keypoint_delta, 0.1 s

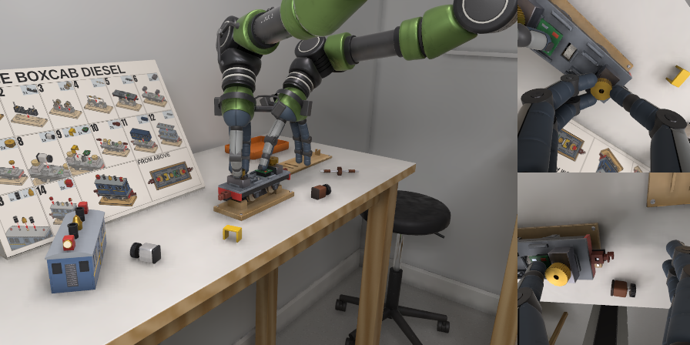R 60 284 943, -9 99 -11, 62 14 77, 126, tips 0 -75 146, 12 74 147, -12 74 147. L -34 264 820, 0 100 5, -5 5 -100, 13, tips 0 15 144, 12 -16 146, -12 -14 145. Base. Camera 351, 1 31 95, 100 -2 0

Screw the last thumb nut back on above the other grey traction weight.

R499507497512507513503494500t500514504i500500500m500500500 L496500502497499514517500480t500487495i500514494m500511496 B500500500
